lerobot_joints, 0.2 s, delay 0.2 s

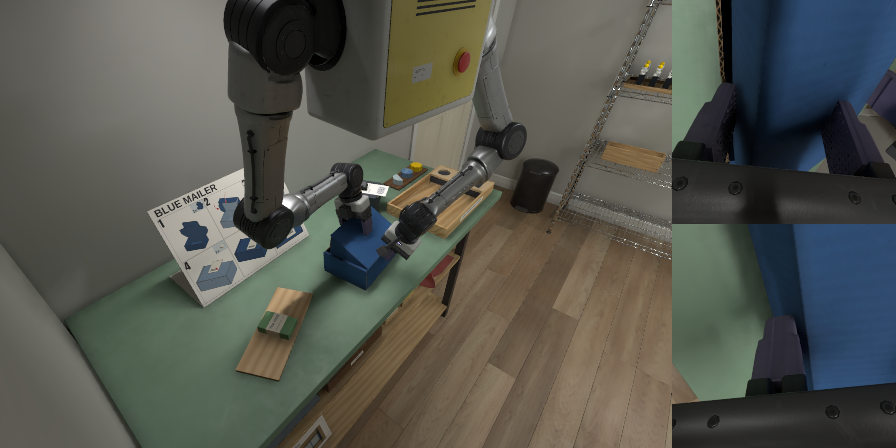R joints -19 31 -75 103 -37 -62 -11, 45 -99 66, 40 9 -91, 89 21 41, 0. L joints 12 7 -79 93 26 -88 0, 161 -72 116, -21 -5 -98, -95 -22 22, 70. Torso joints 766. Base. Camera -437 538 768, 60 -53 -60, -67 -74 -1
{"right_j1.pos": -18.7, "right_j2.pos": 31.4, "right_j3.pos": -75.3, "right_j4.pos": 102.5, "right_j5.pos": -37.0, "right_j6.pos": -61.6, "right_j7.pos": -10.7, "right_grip.pos": 0, "left_j1.pos": 11.8, "left_j2.pos": 7.4, "left_j3.pos": -78.6, "left_j4.pos": 92.8, "left_j5.pos": 25.7, "left_j6.pos": -87.7, "left_j7.pos": 0.5, "left_grip.pos": 75, "t1.pos": 765.6, "forward.pos": 0.0, "left.pos": 0.0, "turn_left.pos": 0.0}

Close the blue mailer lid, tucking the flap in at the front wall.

{"right_j1.pos": -18.6, "right_j2.pos": 31.4, "right_j3.pos": -75.3, "right_j4.pos": 102.6, "right_j5.pos": -37.0, "right_j6.pos": -61.5, "right_j7.pos": -10.7, "right_grip.pos": 0, "left_j1.pos": 12.1, "left_j2.pos": 7.1, "left_j3.pos": -77.1, "left_j4.pos": 89.7, "left_j5.pos": 29.6, "left_j6.pos": -86.1, "left_j7.pos": -2.3, "left_grip.pos": 74, "t1.pos": 765.4, "forward.pos": 0.0, "left.pos": -0.1, "turn_left.pos": 0.0}
